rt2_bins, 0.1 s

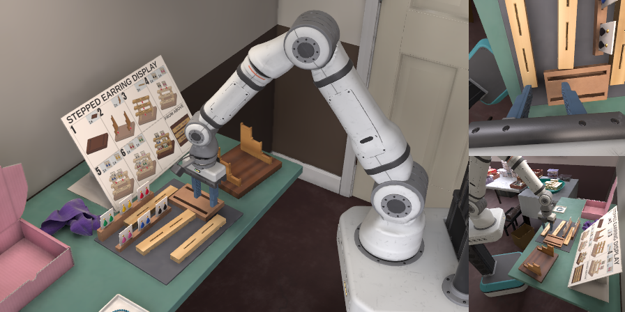R 516 -150 85, 0 -1 -100, 80 -60 0, 46. Base. Camera 387 1021 1111, 3 -80 -60, -100 -4 -1

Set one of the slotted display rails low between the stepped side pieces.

0 131 144 120 128 128 130 149 128 128 128
